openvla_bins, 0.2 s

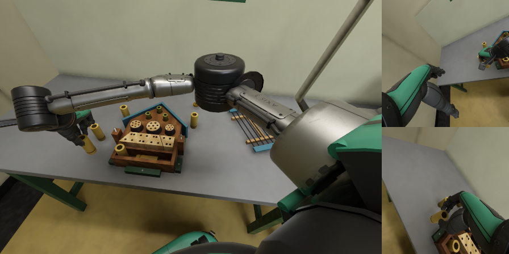R -332 33 464, -5 67 74, -41 -69 60, 23, tips 15 28 124, 23 66 125, 6 67 125, -10 43 56, -22 41 51. L -469 -7 126, -4 67 74, 31 71 -63, 96, tips 15 12 123, 21 -106 124, 4 -106 125, -13 -107 122, -28 -104 102. Base. Head -28 43. Camera 505, 4 -67 -74

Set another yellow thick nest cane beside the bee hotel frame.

141 107 104 128 130 131 22 128 128 128 128 128 128 128 128 128 128 128 128 128 128 128 128 128 128 128 128 128 255 128 128 128 128 128 128 128 128 128 128 128 128 128 128 128 128 128 128 128 128
